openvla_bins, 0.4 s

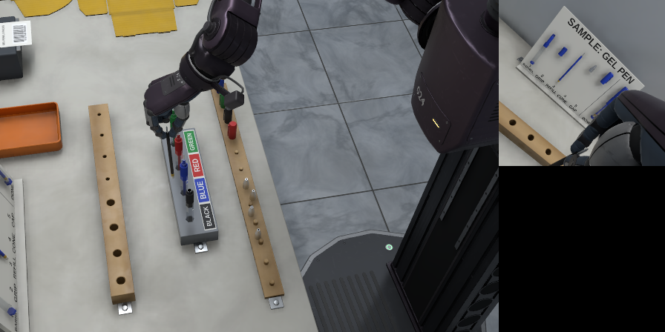R -131 -54 1142, -6 60 80, -97 13 -18, 0, tips 13 32 104, 13 47 105, 6 37 59, -8 34 53, -18 34 47. Base. Camera 1146, 6 -60 -80

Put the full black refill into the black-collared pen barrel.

149 138 129 128 128 128 0 128 128 128 128 128 128 128 128 128 128 128 128 128 128 128 128 128 128
